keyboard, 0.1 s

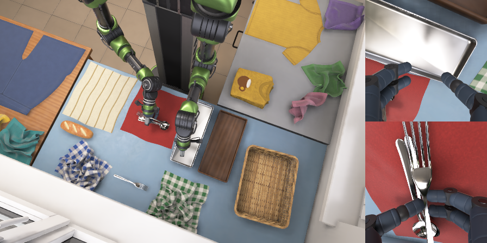R -151 1250 309, 6 96 -28, 39 23 89, 3, tips 0 -11 128, 12 9 130, -12 9 130. L 13 1165 160, 0 100 0, -10 0 -99, 45, tips 0 31 146, 12 -30 147, -12 -30 147. Base. Camera 1268, 1 97 23, 100 -1 0

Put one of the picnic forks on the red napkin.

R> x2 thumb 0 -2 1 index 0 3 1 middle 0 2 1
